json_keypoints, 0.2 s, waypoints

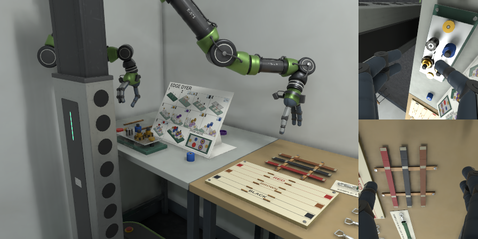R 442 -594 145, 0 0 -100, 100 0 0, 126, tips 0 -75 146, 12 74 147, -12 74 147. L 150 78 198, -45 -18 -88, 89 0 -45, 51, tips 0 35 145, 12 -33 146, -12 -34 146. Base. Camera -686 -1025 500, 71 65 -28, 68 -74 -1
{"right": {"points": [442.6, -593.7, 265.2, 369.4, -593.5, 145.3, 515.5, -593.5, 145.1], "thumb": [0.0, -74.9, 145.6], "index": [11.5, 73.6, 146.7], "middle": [-11.5, 73.6, 146.7]}, "left": {"points": [203.7, 99.8, 303.2, 182.1, 78.4, 181.7, 118.6, 78.3, 214.0], "thumb": [0.0, 34.8, 145.4], "index": [11.5, -33.5, 146.4], "middle": [-11.5, -33.5, 146.3]}, "base": [0.0, 0.0, 0.000]}

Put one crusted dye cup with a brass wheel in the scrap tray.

{"right": {"points": [442.6, -593.7, 264.9, 369.4, -593.6, 145.0, 515.5, -593.6, 144.8]}, "left": {"points": [194.8, 38.0, 294.5, 185.8, 26.0, 170.3, 120.6, 42.8, 193.8], "thumb": [0.0, 34.7, 145.4], "index": [11.5, -34.2, 146.7], "middle": [-11.5, -34.1, 146.5]}, "base": [0.2, 0.1, 0.000]}
